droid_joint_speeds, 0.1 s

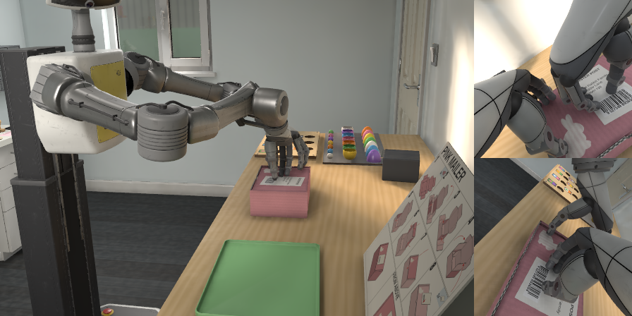R joints 69 45 -64 107 86 -61 -11, 615 -34 928, 2 -9 -100, 12 99 -8, 21, tips 15 32 134, 24 68 135, 6 70 135, -11 70 131. L joints 59 44 -65 120 34 -78 81, 633 52 929, 3 -14 -99, -99 13 -5, 74, tips 11 -5 134, 25 -96 135, 6 -95 136, -12 -97 132. Torso joints 694. Base. Camera 763 -1321 1347, -19 94 -28, 98 19 -3

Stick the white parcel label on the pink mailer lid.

[-0.09, 0.19, 0.06, 0.09, 0.09, 0.00, -0.13, 0.77, 0.000, 0.000, 0.000, 0.000, 0.000, 0.000, 0.000, 0.000, 0.000, 0.000, 0.000, 0.000, -0.01, 0.00, 0.00, -0.01, -0.02, 0.04, -0.02, 0.25, 0.000, 0.000, 0.000, 0.000, 0.000, 0.000, 0.000, -0.011, -0.010, 0.000, 0.000, 0.000, 0.000, 0.000, 0.000, 0.00]
